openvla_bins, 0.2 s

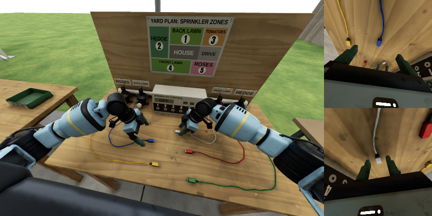R 107 124 612, -40 62 67, -14 68 -71, 44. L -86 125 537, 41 68 61, 6 -69 72, 110. Base. Camera 544, 0 -72 -69

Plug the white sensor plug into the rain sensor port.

124 134 135 128 128 128 103 128 128 128 128 128 128 255 128 128 128
